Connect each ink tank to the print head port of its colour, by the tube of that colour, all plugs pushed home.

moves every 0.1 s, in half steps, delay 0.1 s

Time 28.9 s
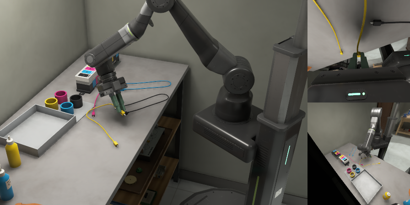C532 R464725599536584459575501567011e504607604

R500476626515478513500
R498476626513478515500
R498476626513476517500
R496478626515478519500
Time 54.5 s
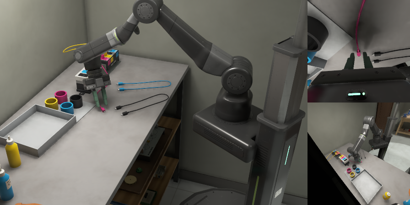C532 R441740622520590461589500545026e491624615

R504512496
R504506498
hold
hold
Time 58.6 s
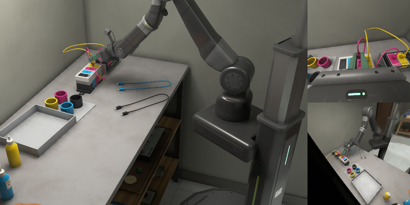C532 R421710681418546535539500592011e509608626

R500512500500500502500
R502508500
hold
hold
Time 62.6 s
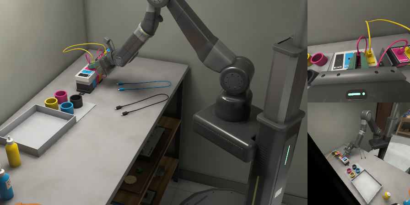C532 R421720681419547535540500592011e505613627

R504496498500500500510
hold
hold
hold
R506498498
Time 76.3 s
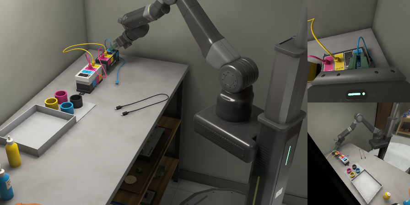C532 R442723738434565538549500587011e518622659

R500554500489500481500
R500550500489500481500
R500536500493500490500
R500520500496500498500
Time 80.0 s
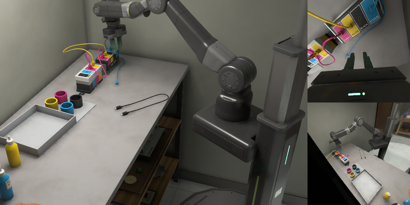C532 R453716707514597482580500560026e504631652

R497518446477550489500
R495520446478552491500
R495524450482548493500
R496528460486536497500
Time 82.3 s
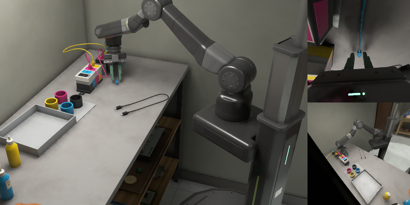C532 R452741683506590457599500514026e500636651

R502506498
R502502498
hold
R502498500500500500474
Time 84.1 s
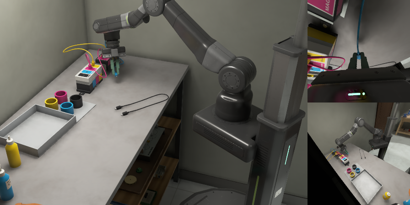C532 R451728681511593464595500530011e502627645

R489442487520448509500
R487442485521444511500
R485444485519444513500
R483444485519444517500
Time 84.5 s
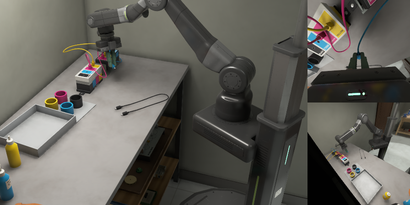C532 R447716678514598484575500566011e504617635

R483448485517446521500
R481454485519454525500
R479466485520462531500
R475480485522474541500
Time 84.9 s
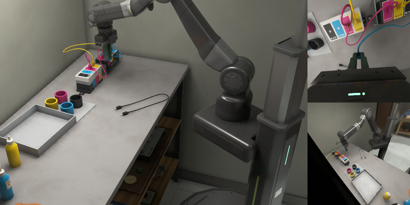C532 R443706675498600501547500588011e511606626

R475490487524484549500
R475498487523488553500
R473500487523492557500
R473500487523494559500
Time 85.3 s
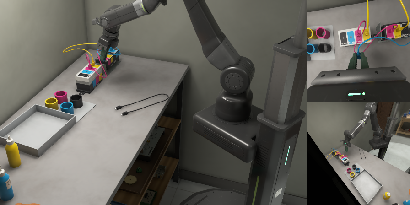C532 R436706672460590517538500593011e520597620

R475498485521494557500
R479498489516496543500
R484498497510498531500
R486498499507498522500
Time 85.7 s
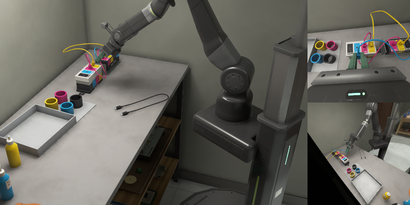C532 R431706670432569525535500594011e521596618

R488498499505498516500
R488498499505498512500
R490498499503498510500
R496498500
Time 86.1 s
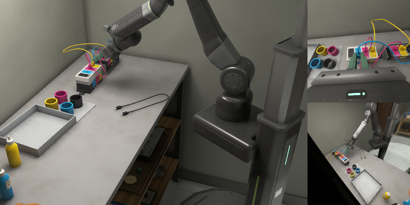C532 R428706670426561527534500594011e522597621

hold
hold
R498504500500496502500
R492506502502492506500
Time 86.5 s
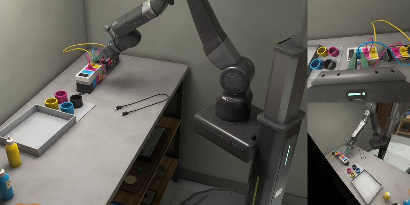C532 R428706670425560526533500594011e522597623

R484508503502488508500
R478506503503486512500
R474508505505484516500
R470512508505484518500
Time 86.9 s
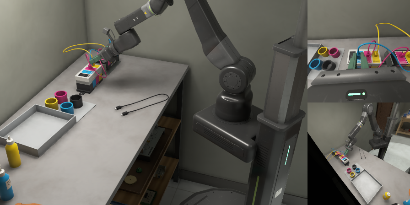C532 R423709671418553520524500597011e521601631

R474516509503486518500
R480518507501490514500
R490514503502496508500
R498510500502498504500
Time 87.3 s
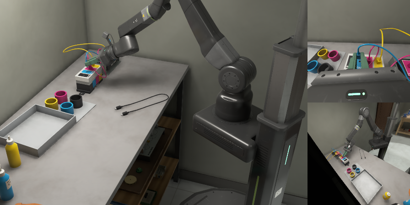C532 R418713673412544515517500599011e517608639

R502504498
hold
hold
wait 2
R502504500
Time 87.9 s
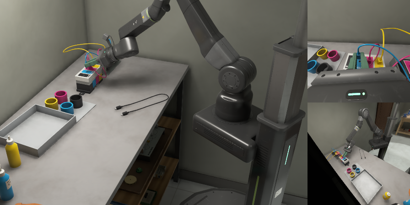C532 R418713673411544515516500599011e516609640

R502510500
R502514500
R502512498
R504512498
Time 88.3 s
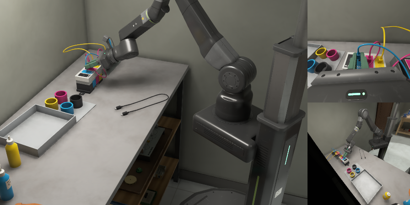C532 R418716673411544515516500599011e515611641

R504514498
R502516500
R504520498
R504528498
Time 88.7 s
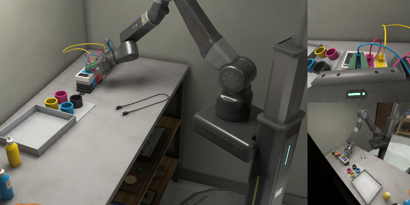C532 R418718673411542515516500599011e514613643

R502536498
R502542498498500492500
R502548498497500488500
R502544498497500484500
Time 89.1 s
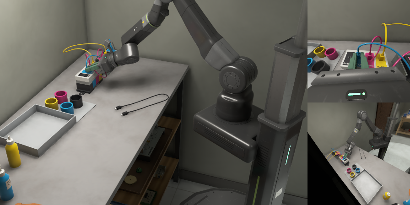C532 R418720673410541515516500599011e513615644

R502546498497500480500
R500546498497500478500
R500544498497502478500
R500532498499502486500
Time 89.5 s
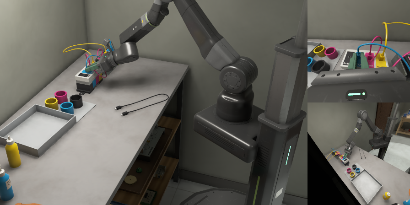C532 R418720673412545515516500599011e513613642

R502518498498500494500
R502504498500500498500
R502494498500500500500
R502492498
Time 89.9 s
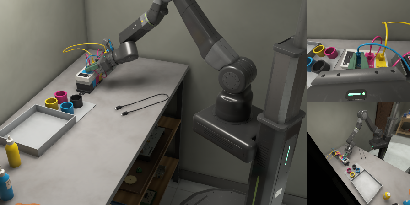C532 R418720673412545515517500599011e514613642

hold
hold
R504496498
hold
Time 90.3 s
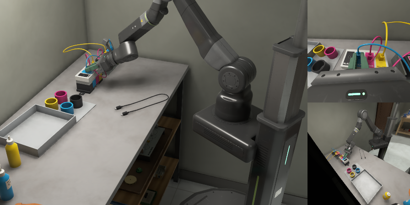C532 R418720673412546515517500599011e514612642

hold
hold
R504496498500500500510
hold
hold
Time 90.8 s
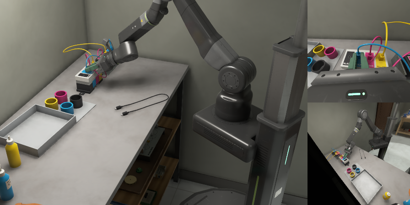C532 R418720673412546515517500599011e514612642

hold
hold
hold
R504498500
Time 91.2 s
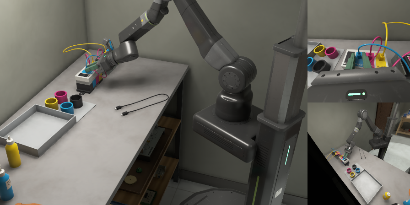C532 R418719673412546515517500599021e514612642

R510492499500500502500
R520484497
R532478496500500500500
R541476490500500494500
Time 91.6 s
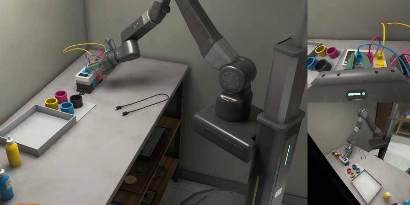C532 R422717672412545515517500599021e517609641

R545478486499502486500
R543484484495504480505
R535492486495504478500
R525498489495506476500
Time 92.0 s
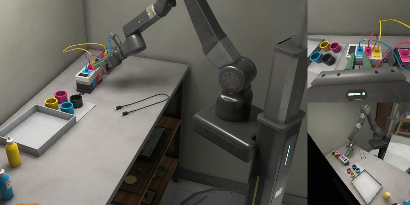C532 R430713669419556515519501598023e522601633

R518500493495506476500
R516498493497506478500
R516498493497506480500
R514498491495504480500
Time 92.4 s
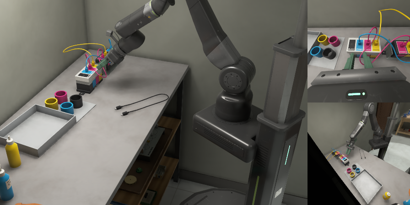C532 R434713668430570516522501597026e522598624

R517500489495504476500
R521504485494508468500
R527502481490510459500
R535500480486512451500
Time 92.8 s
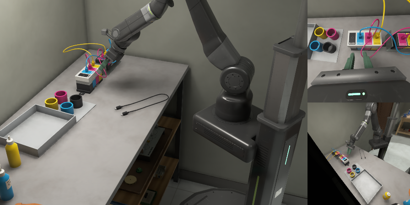C532 R438714664449585513527501596026e520597618

R541500480485512445500
R543498476483512443500
R543496472481514443500
R541494472479514443500
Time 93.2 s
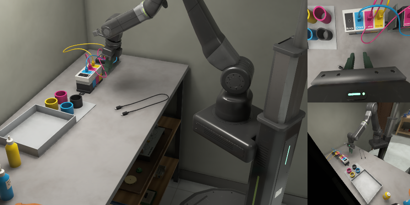C532 R447713659489599505536500593026e516600617

R542494470475512445500
R542492470473512445500
R542490470473514447500
R538492470474518453500
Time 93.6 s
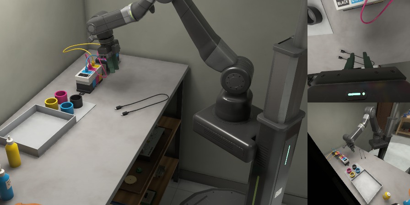C532 R455712653530594485545500589026e506609621

R536494470476524459500
R532496470478530467500
R525502471483540479500
R519506473489550487500
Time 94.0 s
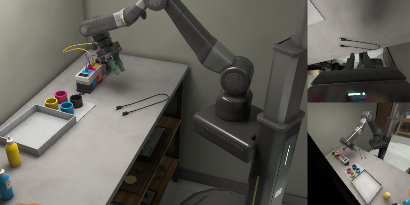C532 R461711647545581462565499576026e502615625

R517510475492556494500
R515512477494560498500
R513512479496562500500
R511512479498562500500
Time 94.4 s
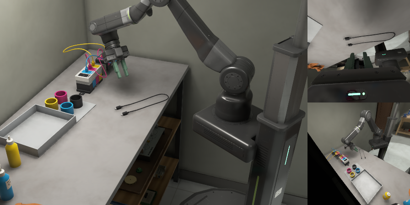C532 R464714642526577442591500541026e508611630

R511512481498560500500
R511512483498560500500
R511512483498562502500
R511512483498562502500
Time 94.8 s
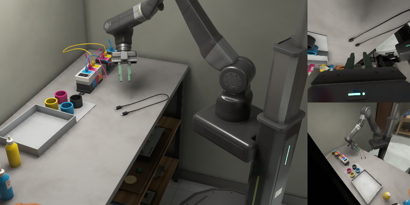C532 R466717637497576436600500495026e516605632

R511512485498560500500
R509512486498560500500
R511512489498560502500
R513514489498560502500
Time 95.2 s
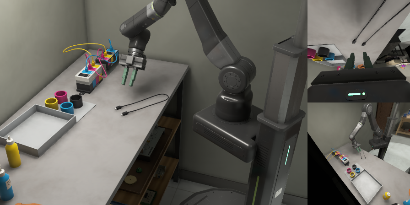C532 R468720634468575442587500451026e524599631

R511514489498558502500
R507516488498552502500
R503522490500540502500
R497528490500528502500
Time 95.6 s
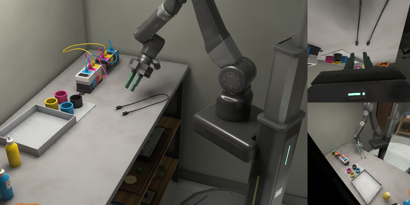C532 R469725632447574458562500422026e528596629

R493530488500516500500
R493526490500506500500
R494518492
R496510496
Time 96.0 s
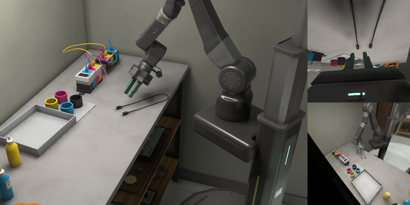C532 R467731630444574462556500417026e524599630

R498504498
hold
hold
R498502496
